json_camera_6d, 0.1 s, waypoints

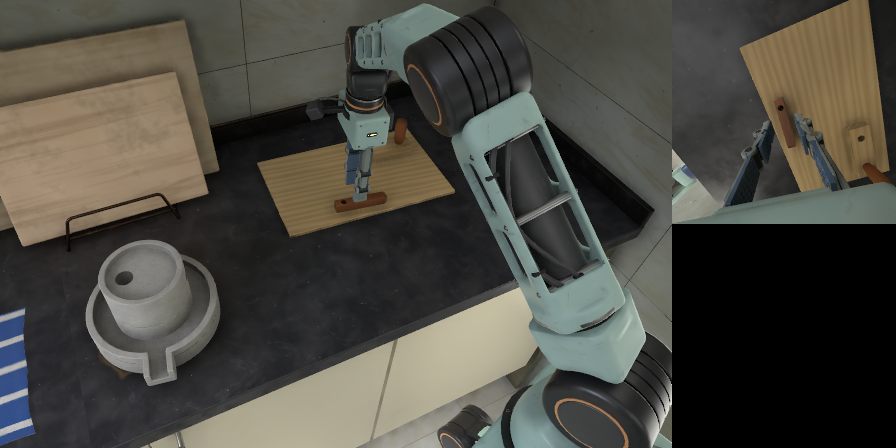R 38 -78 1015, -4 67 74, -29 -72 63, 38. Base. Camera 771, 4 -67 -74
{"arm": {"position": [0.038, -0.078, 1.015], "rotation": [-0.955, 0.188, -0.229, -0.293, -0.716, 0.634], "gripper": 0.038}, "base": [0.000, 0.000, 0.000]}

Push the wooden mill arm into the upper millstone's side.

{"arm": {"position": [0.035, -0.057, 1.036], "rotation": [-0.954, 0.190, -0.233, -0.297, -0.715, 0.633], "gripper": 0.031}, "base": [-0.001, 0.000, 0.000]}
